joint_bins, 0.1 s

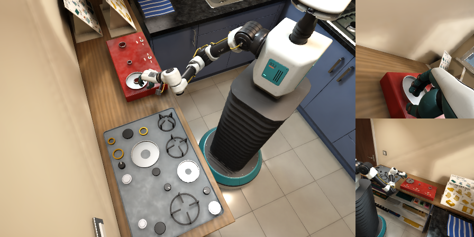R joints -6 40 114 -18 -95 77, 371 -525 1029, 10 -35 -93, 30 -88 36, 20, tips 15 28 125, 24 63 125, 6 63 125, -10 40 64, -21 39 59. Torso joints 443. Base. Camera 780 115 1975, -35 -34 -87, -69 73 0

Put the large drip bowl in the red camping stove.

132 119 130 125 135 114 48 128 128 128 128 128 128 128 128 128 128 128 128 128 128 128 128 128 128 128
